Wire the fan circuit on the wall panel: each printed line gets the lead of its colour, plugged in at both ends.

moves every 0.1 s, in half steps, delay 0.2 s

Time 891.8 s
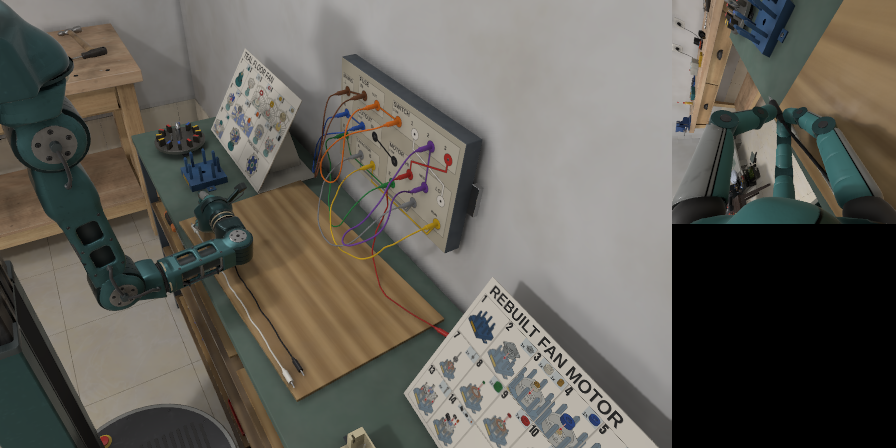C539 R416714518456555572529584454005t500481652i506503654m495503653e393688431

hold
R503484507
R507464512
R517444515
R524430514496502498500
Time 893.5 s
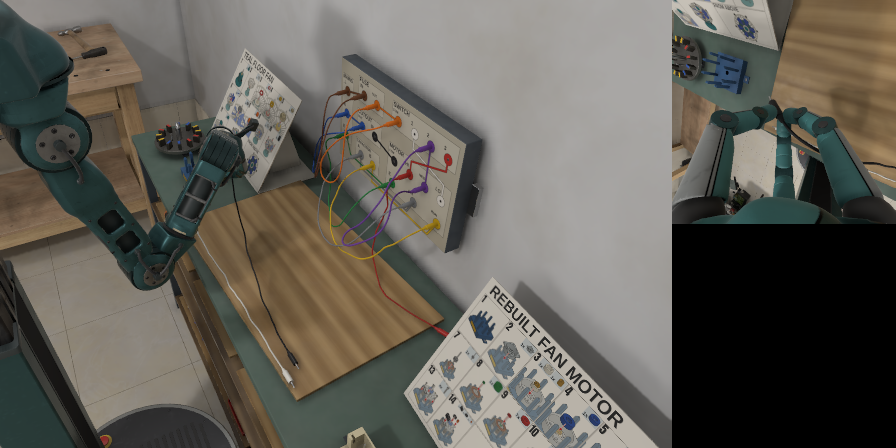C539 R437680517502587550524548416005t500481652i506503654m495503653e405685442

R534474488493528475500
R531476488494528474500
R534478488496528473500
R534480488499528473500
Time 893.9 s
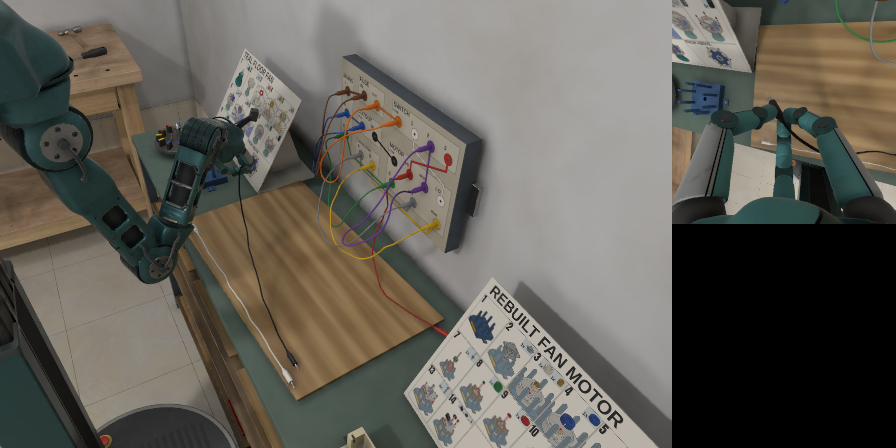C539 R445675514526587541514539409005t500481652i506503654m495503653e406684446

R537482488501526473500
R537482488503526472500
R537482488505526471500
R538484490505524471500
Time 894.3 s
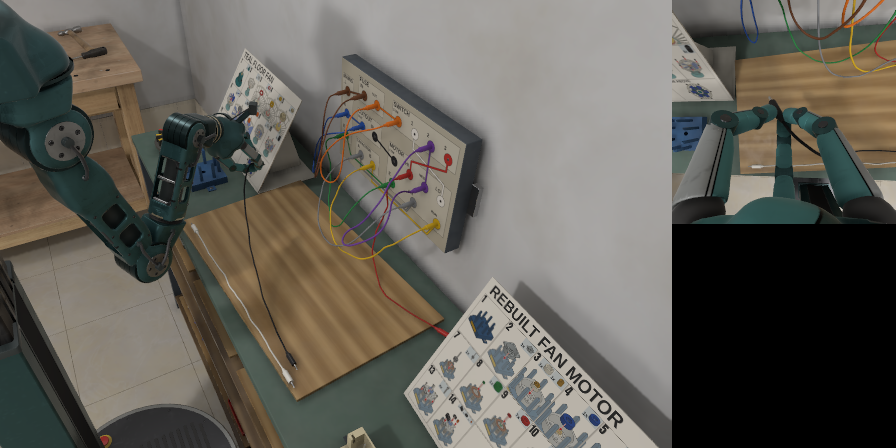C539 R453670511550580532503536407005t500481652i506503654m495503653e403685446

R541484490506524469500
R542484492509522470500
R542486492510520468500
R546486491510520468500
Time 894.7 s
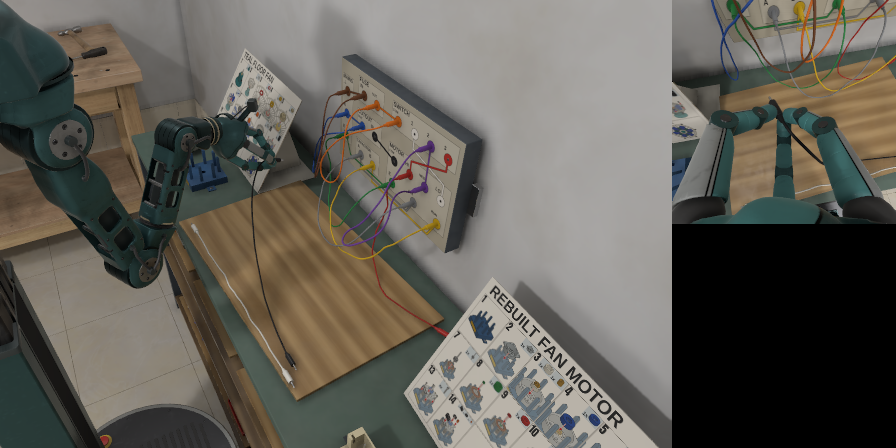C539 R462666509571566524494540408005t500481652i506503654m495503653e399686444

R551486493512520467500
R556486496514518466500
R564486500514516466500
R574486502512514470500
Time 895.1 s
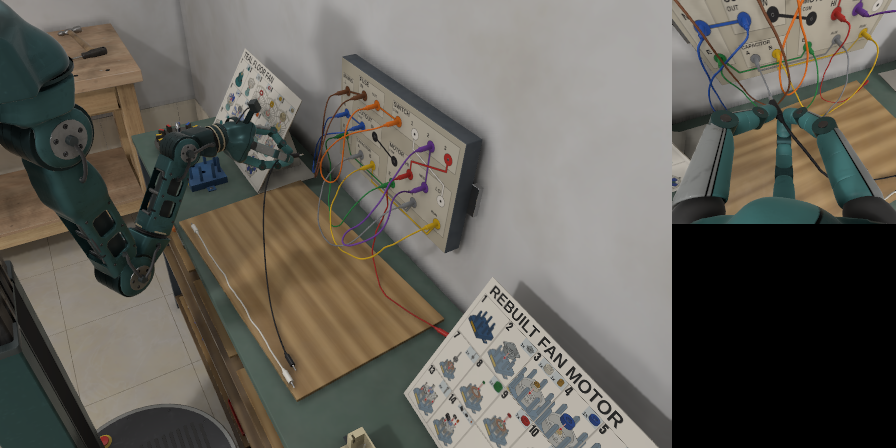C539 R473663506587546517491548413005t500481652i506503654m495503653e395687439

R588484511508508481500
R598484519502502490500
R593488523
R580492525
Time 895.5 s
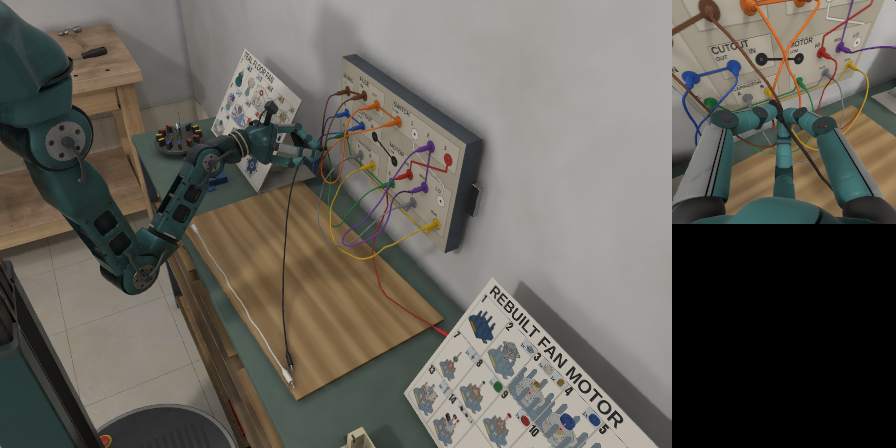C539 R490659507595529512494555417005t500481652i506503654m495503653e398687440

R559494522
R540496514
R519498508
hold
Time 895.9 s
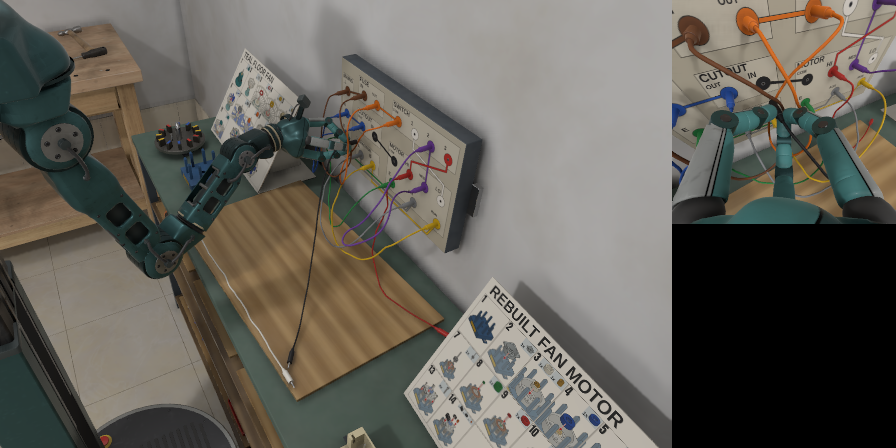C539 R505658512595528512494554416005t500481652i506503654m495503653e408683448

hold
R500500500
hold
hold
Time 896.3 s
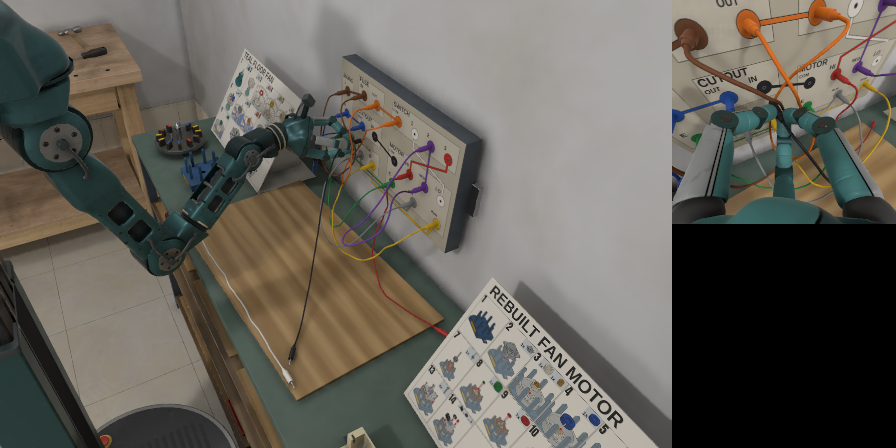C539 R507657512595528512494555416005t500481652i506503654m495503653e410682449

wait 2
R511496507
R523494512502500499500
R524496514
R517500512
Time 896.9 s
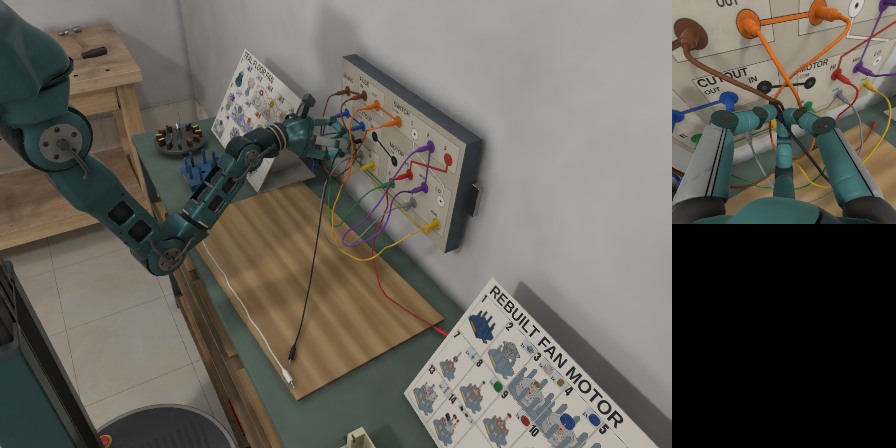C539 R507657513595528512494555416005t500481652i506503654m495503653e411682450

R512500508
R509504505
R508502504
R508500504
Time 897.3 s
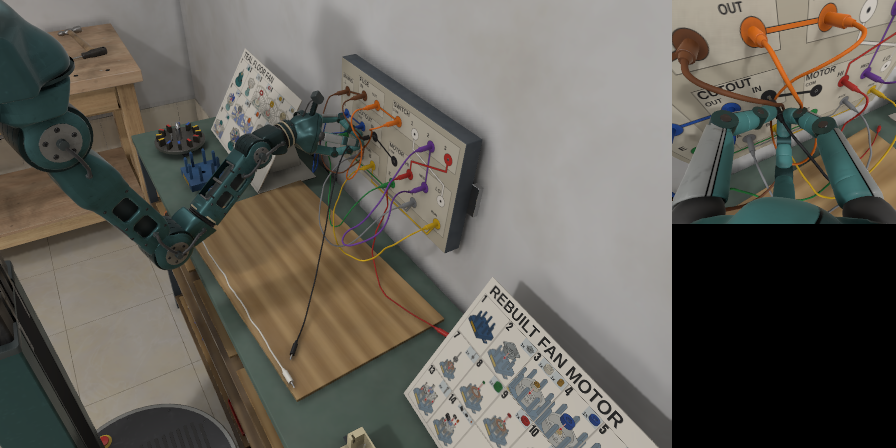C539 R512657515595528512494555417005t500481652i506503654m495503653e413680452

R507498505
hold
hold
R504500502
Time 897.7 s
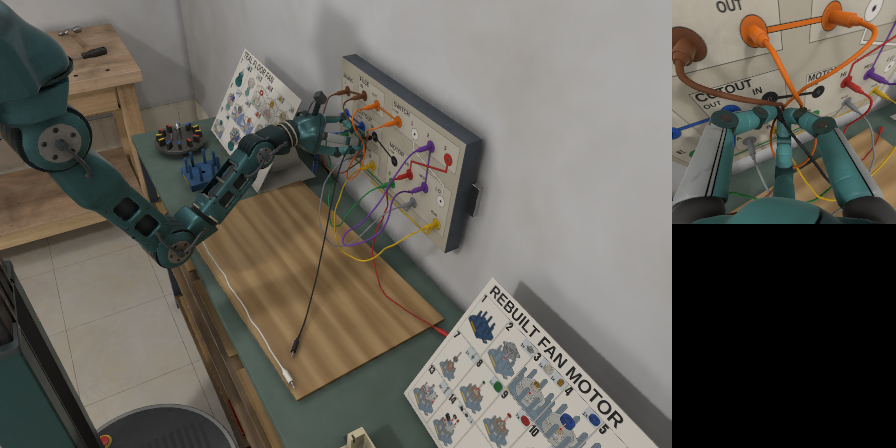C539 R513657515595528512495555417005t500481651i506504654m495503653e414680453

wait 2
R505500503
R508500504
R509500505
hold
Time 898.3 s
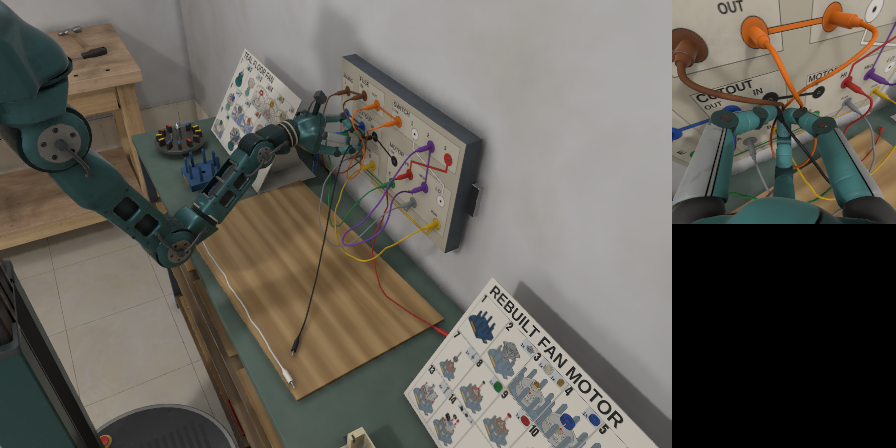C539 R513657516595528512495555417005t500482651i506504654m495503653e415680453

R509502505
hold
R507502502
R502502499
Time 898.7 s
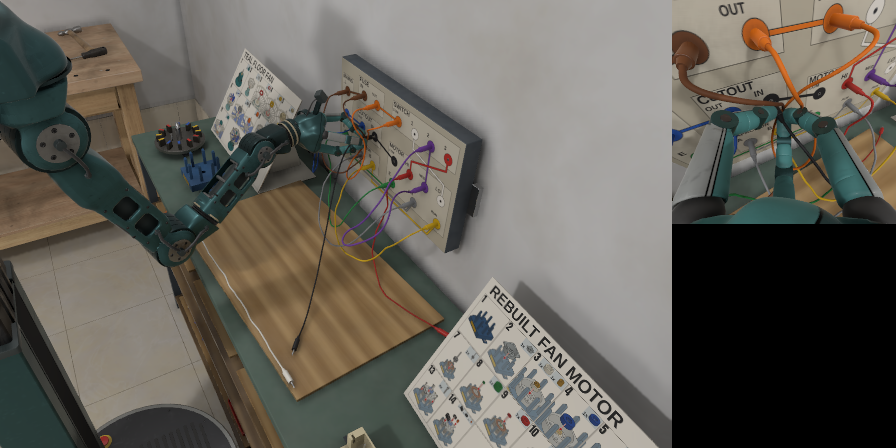C539 R513657516595528512495555417005t500482651i506504654m495503653e415680453

hold
hold
hold
Rt500508497i485491490m514492491
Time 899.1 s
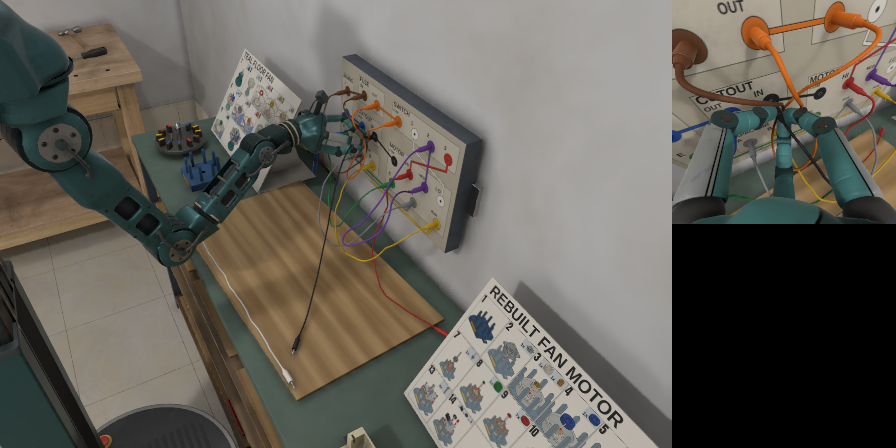C539 R514657516595528512495555417005t500482651i506504654m495503653e415680453

Rt500506498i494497494m505497495
Rt500503501i505503498m495503499
Rt500502501i509505499m491505500
Ri509505500m490506500
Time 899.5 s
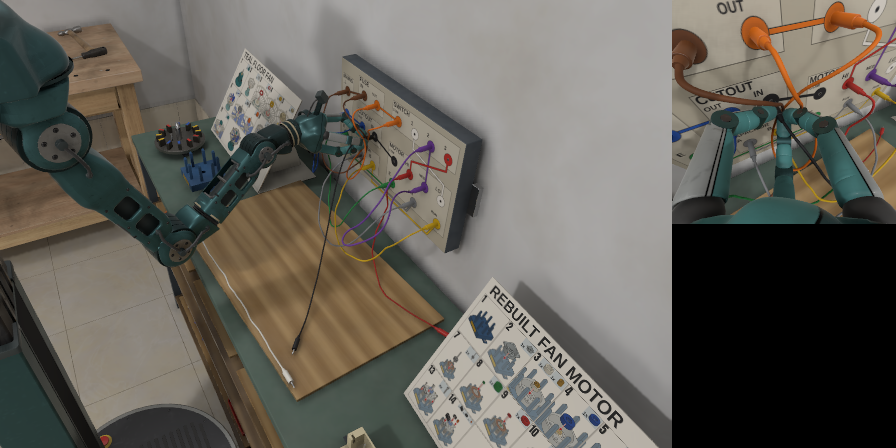C539 R514657516595528512495555417005t500481652i506503653m495503652e415680453

Rt500501500i507504500m492505500
Ri503502501m497502500
Ri500500501
R500500500502496499500
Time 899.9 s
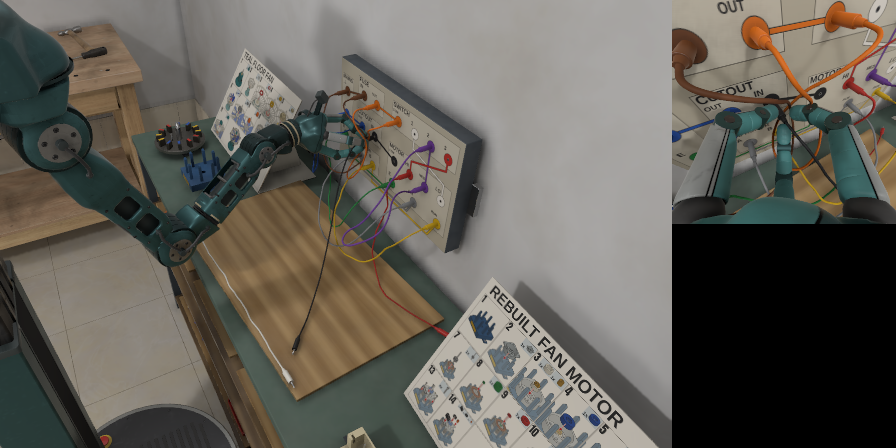C539 R514657516595528512495555417018t500483653i515509652m485509652e415680453

R500500500502492496500
R499502498504488492500
R499502498507482489500
R499502498508480488500
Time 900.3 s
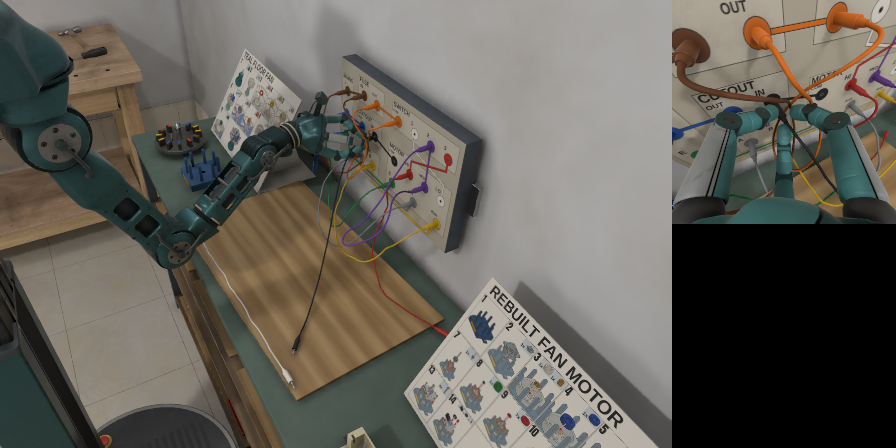C539 R514657516595526516499556417018t500483653i515508653m485509652e415680452

R500500497507482487500m501500500
R499500498507484487500
R499500498508482488500
R499500498508480488500
